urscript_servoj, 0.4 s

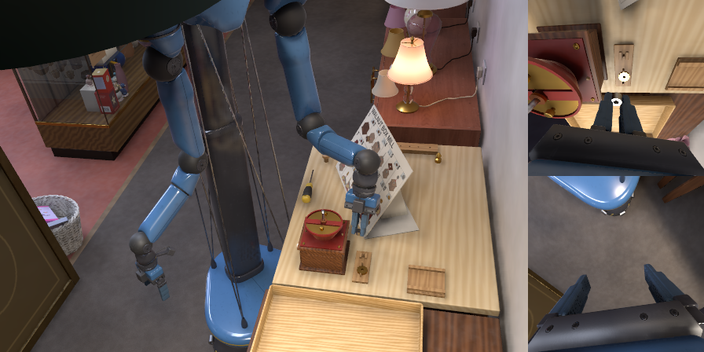R joints 78 -10 71 0 -62 0, 132 -449 702, 0 0 -100, 98 22 0, 94. L joints -5 11 93 15 -93 -52, 539 120 953, 16 -27 -95, 86 52 0, 16. Torso joints 807. Base. Camera 1445 -656 2111, -70 37 -61, 53 84 -10
servoj([1.3529, -0.1674, 1.2446, -0.0002, -1.0738, -0.0044]) # right
rq_move(0) # right
servoj([-0.0856, 0.1974, 1.6203, 0.2561, -1.6233, -0.9017]) # left
rq_move(211) # left
set_torso([0.807])
set_base([0.000, 0.000, 0.0000])

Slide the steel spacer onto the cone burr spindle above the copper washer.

servoj([1.3535, -0.1673, 1.2446, 0.0002, -1.0739, -0.0052]) # right
servoj([-0.1616, 0.1763, 1.9201, 0.2567, -1.8876, -0.7808]) # left
rq_move(254) # left
set_base([0.000, 0.000, 0.0001])
